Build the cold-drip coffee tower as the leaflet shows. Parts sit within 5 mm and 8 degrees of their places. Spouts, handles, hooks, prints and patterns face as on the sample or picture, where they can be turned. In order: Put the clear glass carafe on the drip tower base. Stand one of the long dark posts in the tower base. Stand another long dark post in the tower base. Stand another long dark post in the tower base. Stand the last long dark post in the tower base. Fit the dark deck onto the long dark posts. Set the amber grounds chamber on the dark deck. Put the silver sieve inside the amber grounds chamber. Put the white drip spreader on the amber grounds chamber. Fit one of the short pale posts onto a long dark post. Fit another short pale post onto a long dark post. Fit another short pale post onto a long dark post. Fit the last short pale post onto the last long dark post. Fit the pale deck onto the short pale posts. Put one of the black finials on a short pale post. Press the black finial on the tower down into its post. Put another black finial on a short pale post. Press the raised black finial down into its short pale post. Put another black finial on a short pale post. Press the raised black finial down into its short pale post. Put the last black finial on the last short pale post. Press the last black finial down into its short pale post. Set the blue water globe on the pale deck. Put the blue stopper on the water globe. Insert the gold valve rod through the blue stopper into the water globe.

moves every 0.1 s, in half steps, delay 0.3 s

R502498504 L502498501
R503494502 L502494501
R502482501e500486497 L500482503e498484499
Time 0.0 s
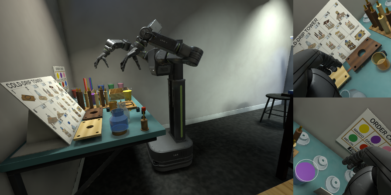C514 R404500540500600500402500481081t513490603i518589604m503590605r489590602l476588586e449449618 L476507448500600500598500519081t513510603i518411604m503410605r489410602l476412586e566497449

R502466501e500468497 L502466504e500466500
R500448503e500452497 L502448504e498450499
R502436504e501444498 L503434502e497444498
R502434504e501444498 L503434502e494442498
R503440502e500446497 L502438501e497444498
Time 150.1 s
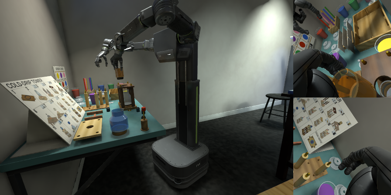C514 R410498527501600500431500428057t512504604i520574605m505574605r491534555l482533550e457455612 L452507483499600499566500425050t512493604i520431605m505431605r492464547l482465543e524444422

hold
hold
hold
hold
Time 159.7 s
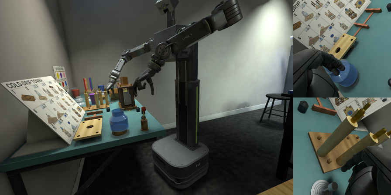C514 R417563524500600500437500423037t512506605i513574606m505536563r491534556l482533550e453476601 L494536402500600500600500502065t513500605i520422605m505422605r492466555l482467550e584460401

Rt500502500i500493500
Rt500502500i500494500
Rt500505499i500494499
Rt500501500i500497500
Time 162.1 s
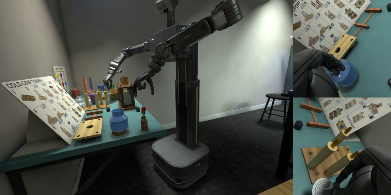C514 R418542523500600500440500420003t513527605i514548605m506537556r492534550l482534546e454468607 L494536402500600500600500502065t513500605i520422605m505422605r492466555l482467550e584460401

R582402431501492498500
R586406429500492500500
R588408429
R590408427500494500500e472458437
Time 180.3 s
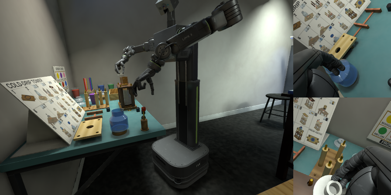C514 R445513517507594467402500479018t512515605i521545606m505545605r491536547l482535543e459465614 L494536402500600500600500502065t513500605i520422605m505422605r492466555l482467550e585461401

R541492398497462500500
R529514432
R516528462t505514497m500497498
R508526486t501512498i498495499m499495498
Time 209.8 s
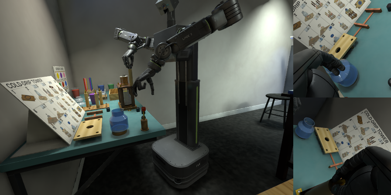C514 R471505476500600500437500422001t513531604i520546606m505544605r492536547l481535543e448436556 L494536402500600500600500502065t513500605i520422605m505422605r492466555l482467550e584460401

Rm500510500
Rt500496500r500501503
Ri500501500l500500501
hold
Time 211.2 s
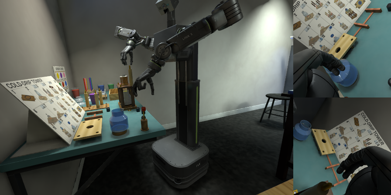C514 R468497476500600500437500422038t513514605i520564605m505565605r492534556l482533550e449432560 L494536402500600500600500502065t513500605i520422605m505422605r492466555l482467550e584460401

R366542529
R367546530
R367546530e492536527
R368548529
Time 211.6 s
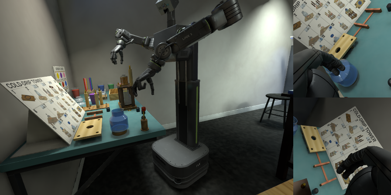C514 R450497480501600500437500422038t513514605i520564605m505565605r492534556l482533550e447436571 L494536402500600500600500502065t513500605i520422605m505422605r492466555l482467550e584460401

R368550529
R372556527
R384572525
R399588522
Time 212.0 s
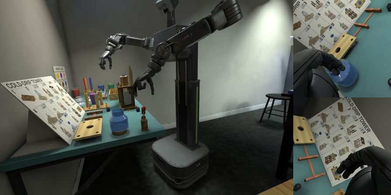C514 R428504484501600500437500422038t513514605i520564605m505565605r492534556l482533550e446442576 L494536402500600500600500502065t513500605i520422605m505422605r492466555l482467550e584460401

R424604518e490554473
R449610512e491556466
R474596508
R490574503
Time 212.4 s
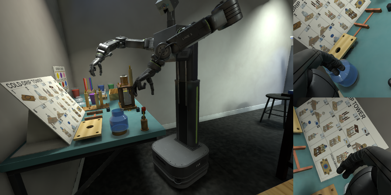C514 R407517488501600500437500422038t513514605i520564605m505565605r492534556l482533550e444452575 L494536402500600500600500502065t513500605i520422605m505422605r492466555l482467550e584460401

R499544502
hold
R503508502502500501500
hold
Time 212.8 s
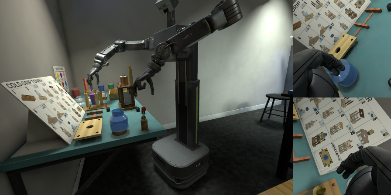C514 R402532489500600500437500422038t513514605i520564605m505565605r492534556l482533550e443459571 L494536402500600500600500502065t513500605i520422605m505422605r492466555l482467550e584460401

hold
R502498501
R502500501
R503510500
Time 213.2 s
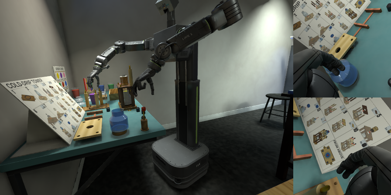C514 R402534489500600500437500422038t513514605i520564605m505565605r492534556l482533550e443459571 L494536402500600500600500502065t513500605i520422605m505422605r492466555l482467550e584460401

R504526498498500499500
R504544498
R503560500
R502564501
R502562501
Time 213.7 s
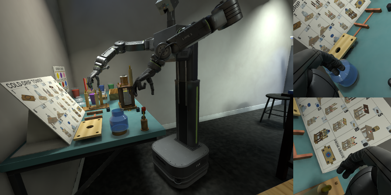C514 R402536489500600500437500422038t513514605i520564605m505565605r492534556l482533550e443461570 L494536402500600500600500502065t513500605i520422605m505422605r492466555l482467550e584460401

R502550501
R502540501
R503524502
R503512502
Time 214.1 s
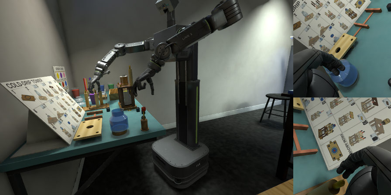C514 R402545488501600500437500422038t513514605i520564605m505565605r492534556l482533550e443466568 L494536402500600500600500502065t513500605i520422605m505422605r492466555l482467550e584460401

hold
hold
hold
hold
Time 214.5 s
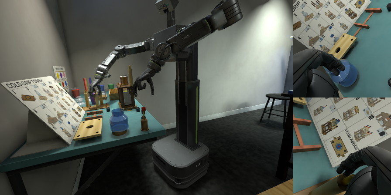C514 R402550488501600500437500422038t513514605i520564605m505565605r492534556l482533550e443469567 L494536402500600500600500502065t513500605i520422605m505422605r492466555l482467550e584460401

hold
R502498501
R503498500
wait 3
Rt500503500i500497500m500497500
Rt500506500i500495500m500495500
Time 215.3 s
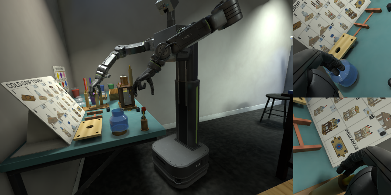C514 R402550488500600500437500422038t513514605i520564605m505565605r492534556l482533550e443469566 L494536402500600500600500502065t513500605i520422605m505422605r492466555l482467550e584460401

Ri500495500m500495500
Rt500505500i500495500m500495500
Rt500504500i500495500m500495500
Rt500504500i500495500m500495500
Rt500505500i500495500m500495500
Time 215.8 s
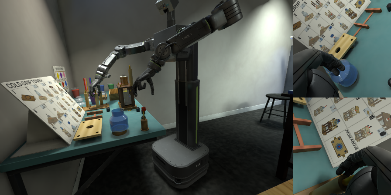C514 R402550488500600500437500422028t513519605i520560605m505560605r492534556l482533550e443469566 L494536402500600500600500502065t513500605i520422605m505422605r492466555l482467550e584460401

Ri500495500m500495500
Rt500499500i500495500m500499500
Rt500506498i500498499m500497498r500500499
Rt501513496i499497498m500495497r500500498l500500498
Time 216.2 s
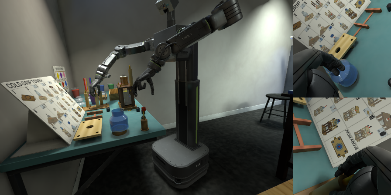C514 R402550488500600500437500422020t513522605i520554605m505555606r492534556l482533550e443469566 L494536402500600500600500502065t513500605i520422605m505422605r492466555l482467550e584460401

Rt501516495i499496498
R503494502t501511497i499496499r500500497
R503480502i499495499l501500498e498484499
R503458502m500494498r499500498
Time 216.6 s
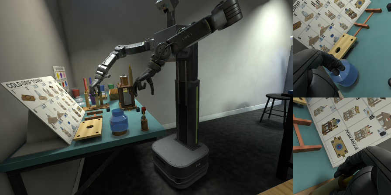C514 R402550488500600500437500422018t513523604i520553605m505554605r492534555l482533549e443469566 L494536402500600500600500502065t513500605i520422605m505422605r492466555l482467550e584460401

R511430498t501510497r499500498l501500498
R525402494t501511497i499494498r500500498l500500498
R548388483r500500498e500438520
R568388476t501513497m500493498r500500498l500500498e502434514
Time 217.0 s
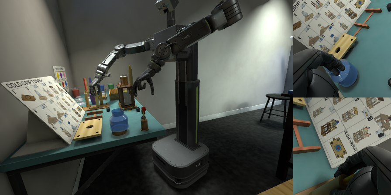C514 R402548488500600500437500422018t513524604i520554605m505555605r492534552l483533547e443468567 L494536402500600500600500502065t513500605i520422605m505422605r492466555l482467550e584460401

R590398467t501514496i499493498r500500498
R604408461r500501498l500501499
R612418457m499493497l500501499
R615422456
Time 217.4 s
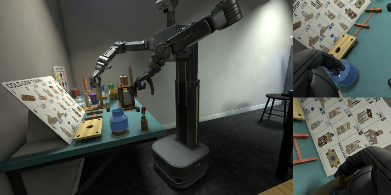C514 R410530485500600499437500422018t513524604i520553605m505554605r492534549l482533544e443456571 L494536402500600500600500502065t513500605i520422605m505422605r492466555l482467550e584460401

R618424456e507454468
R618424456e510450457
R614428458r500501499l500501499
R604434461
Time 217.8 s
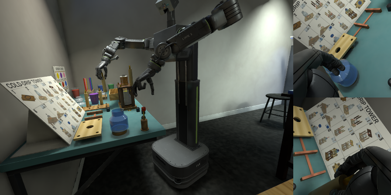C514 R425518479500600500437500422017t513524604i520553605m505554605r492535548l482534543e444451570 L494536402500600500600500502065t513500605i520422605m505422605r492466555l482467550e584460401

R584454471
R560476480
R534492491
hold
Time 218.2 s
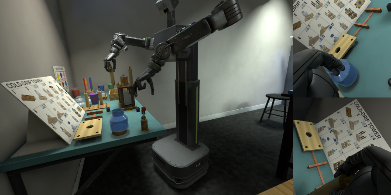C514 R443507472500600500437500422017t513524604i520553605m505554605r492536547l482535543e445443563 L494536402500600500600500502065t513500605i520422605m505422605r492466555l482467550e584460401

hold
hold
R502498501
hold
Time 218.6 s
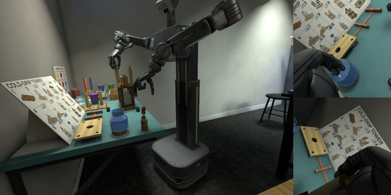C514 R450504469500600500437500422017t513524604i520553605m505554605r492536547l482535542e446441559 L494536402500600500600500502065t513500605i520422605m505422605r492466555l482467550e584460401

R503500502t501517495i499492498m500492497
R514506508498500503500t502525491i498488496m500488495l500500501
R523516512495500504500t502526490
R523522512t502526489i498486495m500486494
R516526509
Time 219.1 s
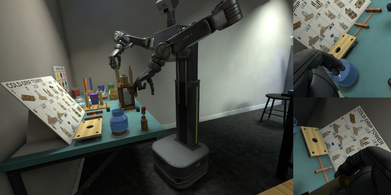C514 R450504469500600500437500422017t513524604i520553605m505554605r492536547l482535542e446441559 L494536402500600500600500502065t513500605i520422605m505422605r492466555l482467550e584460401

R506526505e499510492
R503526502
R502518501
R502514504
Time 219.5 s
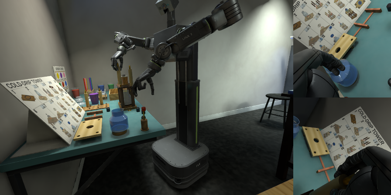C514 R453507470499600498437498422016t513525604i520553605m505554605r492536547l481535543e446443559 L494536402500600500600500502065t513500605i520422605m505422605r492466555l482467550e584460401

hold
hold
hold
R500502503
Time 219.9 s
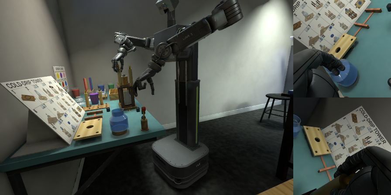C514 R454509470499600497437497422016t513525604i520553605m505554605r492536547l481535543e445444558 L494536402500600500600500502065t513500605i520422605m505422605r492466555l482467550e584460401

R500496503
hold
R500496503
hold
hold
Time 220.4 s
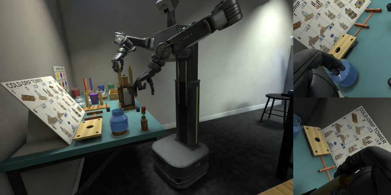C514 R454509470499600498437497422016t513525604i520553605m505554605r492536547l481535543e445444558 L494536402500600500600500502065t513500605i520422605m505422605r492466555l482467550e584460401

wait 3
R499496504
Rt504526490l500500499
hold
hold
Rt502520493i498489496m500489496
R502498504t501507498i499496499m500496499
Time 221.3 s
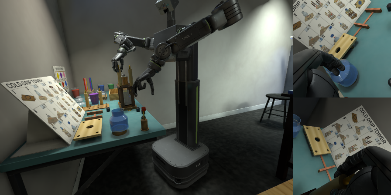C514 R454509470499600498437498422016t513525604i520553605m505554605r492536547l481535543e446443559 L494536402500600500600500502065t513500605i520422605m505422605r492466555l482467550e584460401

Rt500499500i500501500m500501500
Rt500499500i500501500
Rt500499500i500502500m500502500
Rt500498500i500502500m500502500
Rt500495500i500506500m500506500r500499501l500500501
Rt500494500i500507500m500507500r500498503l501498504
Rm500504500r500499505l501499503
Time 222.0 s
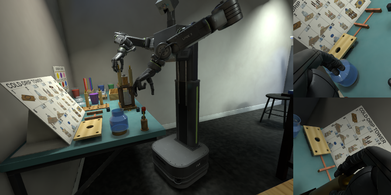C514 R454509470499600498437497422022t513522605i520555605m505557606r492536547l481535542e446443559 L494536402500600500600500502065t513500605i520422605m505422605r492466555l482467550e584460401

Rt500498500r500499504l501499505
Rl500499503
Rr500500502l500499503
R500496503i499500500r500500502l500499502
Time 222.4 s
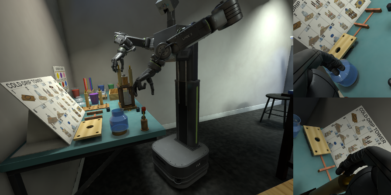C514 R454509470499600498437498422033t513517605i521562605m505562606r492534551l482534546e446443559 L494536402500600500600500502065t513500605i520422605m505422605r492466555l482467550e584460401

R500484503
R500472503503500500500r500500502
R502462504504500498500
R503460502
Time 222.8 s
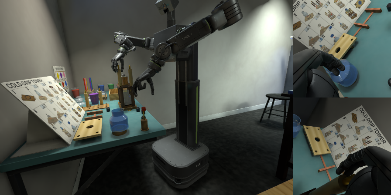C514 R454509470499600498437498422033t513516605i520562605m505562606r492534553l482532549e446443559 L494536402500600500600500502065t513500605i520422605m505422605r492466555l482467550e584460401

R503470502r500500501
hold
hold
hold
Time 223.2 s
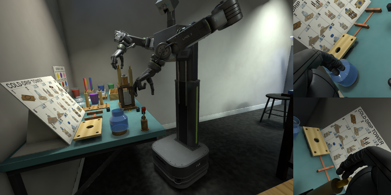C514 R454503470500600499437499422033t513516605i520562605m505562606r492534555l482532549e446441559 L494536402500600500600500502065t513500605i520422605m505422605r492466555l482467550e584460401

hold
Rt500505500i500495500m500494500
hold
Rt500505500i500494500m500494500
Rt500505500i500494500m500494500
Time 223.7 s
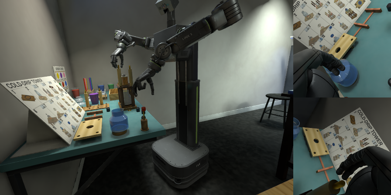C514 R454502470500600500437500422033t513517605i520562605m505562606r492534555l482532549e446440559 L494536402500600500600500502065t513500605i520422605m505422605r492466555l482467550e584460401

Rt500504500i500494500m500494500
Rt500504500i500494500m500494500
Rt500504500i500494500m500495499
Rt500505500
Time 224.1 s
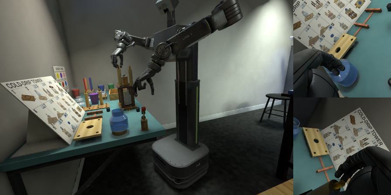C514 R454502470500600500437500422017t513524605i520554606m505553606r492534555l482532549e446440559 L494536402500600500600500502065t513500605i520422605m505422605r492466555l482467550e584460401

Rt500505500
Rt500502499i500498499m500498499
Rt500506497i500496498m500496498r500500499l500501499
Rt501511496i499493498m500492498r500500497l501500498
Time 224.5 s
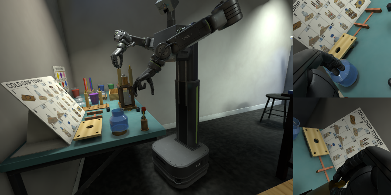C514 R454502470500600500437500422008t513528605i520548606m505549605r492534555l482532549e446440559 L494536402500600500600500502065t513500605i520422605m505422605r492466555l482467550e584460401

R499502504t500506498i499496499m500495498l501501498
R498508509t500506499l501501498
R500518510t500508498i499497499m499495498r500500498l501500498
R500530510t501510497m499494498r500500498l500500498
R499536504501502498500t501512496i500496499r500500498l500500498
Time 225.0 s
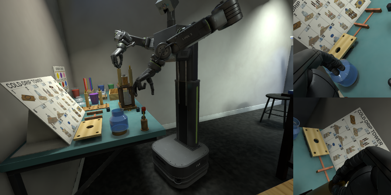C514 R454502470500600500437500422002t513531603i519544605m506547605r492534553l482533548e446440559 L494536402500600500600500502065t513500605i520422605m505422605r492466555l482467550e584460401

R499538502i500497499m500494497r500500498l500500498
R498534499r500500498e499512484
R498528499t500510496m500495498r500500498l500501498
R499524502t500508497i499499499
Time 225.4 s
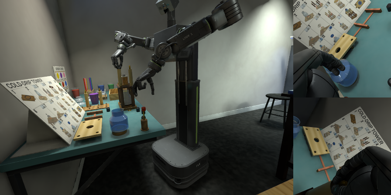C514 R454504471499600499437499422001t514531604i519543604m505546605r492534551l482533545e446441560 L494536402500600500600500502065t513500605i520422605m505422605r492466555l482467550e584460401

R498518503r499501499
R498510503t500511496i499497499m499494498
R499498504t501514495i499496498m499492497l500501500
R499492504t501515495i499495498r500501499
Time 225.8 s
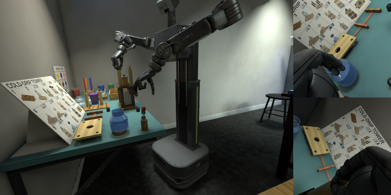C514 R454506470500600499437499423001t514531603i519542604m505547604r492534549l482534543e446441559 L494536402500600500600500502065t513500605i520422605m505422605r492466555l482467550e584460401

R502490504
R502492504m500491496r500501499
Rt500506498i500499500m501493497r500501499
Rt499504498i500500501m501494497
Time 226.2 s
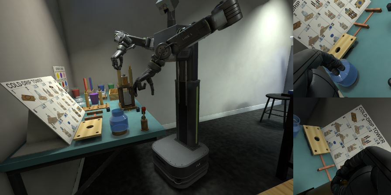C514 R453505470500600500437500423000t514533603i519542603m504547605r492535548l482535543e446441559 L493536402500600500600500502065t513500605i520422605m505422605r492466555l482467550e584460401

Rt499502499i500501501m500495498
Rt499501499i500502500r500500501
R502496501t499500500i500502500m500496498r500499502l500499501
R504496498r500499503l500499502
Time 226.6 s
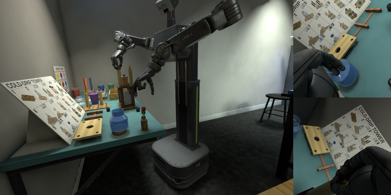C514 R454505470500600500437500423000t514532603i519542604m505548606r492536547l482535543e446441559 L494536402500600500600500502065t513500605i520422605m505422605r492466555l482467550e584460401

R504496495t499503499i500499500m500496498
R505498496t499506498m500495498r500500501
Rt499507498r500501499l500500499
Ri500498499r500501498
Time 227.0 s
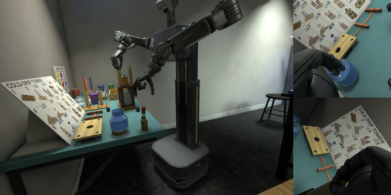C514 R454505470500600500437500423003t514530604i519544604m505547605r492535549l482534544e446441559 L494536402500600500600500502065t513500605i520422605m505422605r492466555l482467550e584460401

R500498503t499506498
Rt499504499i500499500
Ri500501500m499496498r500500501l501500501
Rt500502499i499500500m500498499
Rt500501500i500500499m501500500r500500499l499500500
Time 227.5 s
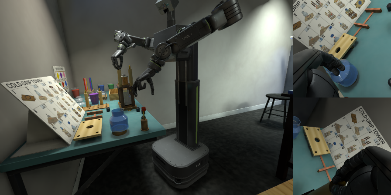C514 R454505469500600500437500423002t514530604i520543604m506547605r492536548l482534544e446441558 L494536402500600500600500502065t513500605i520422605m505422605r492466555l482467550e584460401

Rt500499500i500501500m500501500r500500499l499500499
Rt500499500m500502500
Rt500498500i500503501m500502500
Rt500497500i500503500m500503500
Rt499491500i501511501m500509500r500499502l501500501
Rt499486500i501516501m500514500r500497503l501498503
Ri500516501m500513500r500499505l501499504
hold
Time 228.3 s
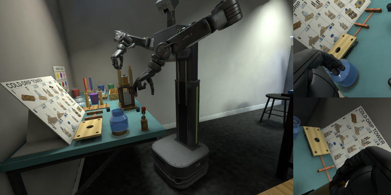C514 R454505469500600500437500423008t514528604i520546605m506550606r492536548l481534544e446441558 L494536402500600500600500502065t513500605i520422605m505422605r492466555l482467550e584460401

Rl501500502
Ri500502500r500500502l500500501
Rl500500501
Rr500500502l500500502
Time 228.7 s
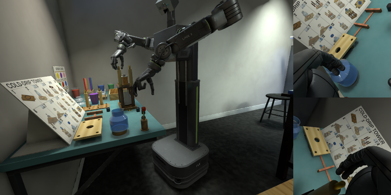C514 R454505469500600500437500423037t513514604i520563606m506564606r492534553l482533547e446441558 L494536402500600500600500502065t513500605i520422605m505422605r492466555l482467550e584460401

R500488503500498500500
R499470504500496500500m499500500r500500501
R488450513500492500500
R466432529499488502500
R440444550500484500500e501484578
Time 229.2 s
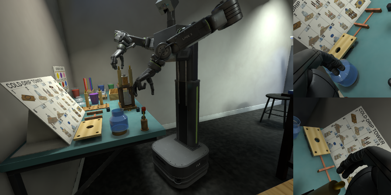C514 R454504469500600500437500422039t513514604i520565606m506565606r492534555l482533550e446440558 L494536402500600500600500502065t513500605i520422605m505422605r492466555l482467550e584460401

R413476570500482500500e498506593
R398514583500484500500e497528598
R390536587500484500500e498542593
R388548589500486500500e501546586
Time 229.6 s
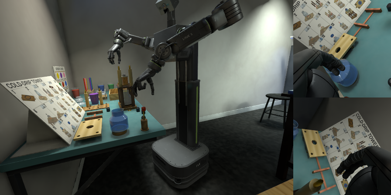C514 R448495474500600500442500418039t513514604i520565606m505565606r492534555l482533550e447437565 L494536402500600500600500502065t513500605i520422605m505422605r492466555l482467550e584460401

R388550589500486500500
R388554589499486502500
R388556589499484502500
R394566585500484503500
